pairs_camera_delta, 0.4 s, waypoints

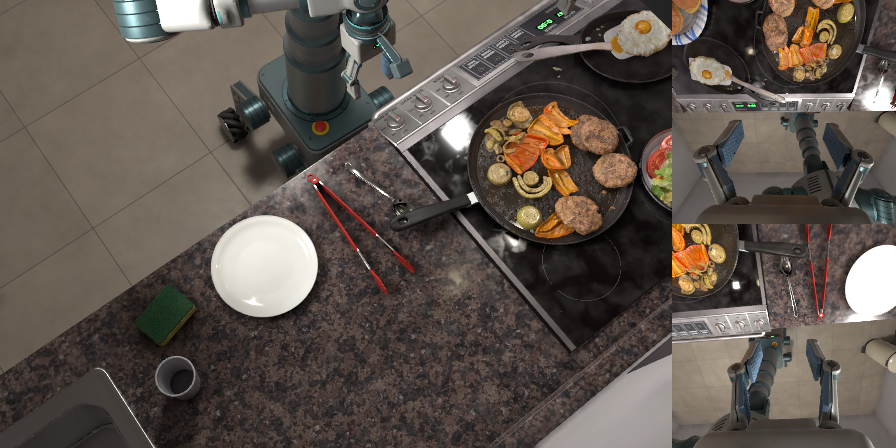R 58 -240 1263, 8 47 88, -83 52 -20, 57. L 413 -374 1243, 0 35 94, -83 52 -20, 96. Base. Camera 1375, 0 -34 -94

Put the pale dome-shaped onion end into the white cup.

R: position x=+81 y=+48 z=+36 rotation rx=-5.3 ry=+4.0 rz=-1.4 | L: position x=+15 y=-19 z=+7 rotation rx=+0.4 ry=+0.0 rz=+0.0 | base forward=+0 left=+0 turn_left=+0.0
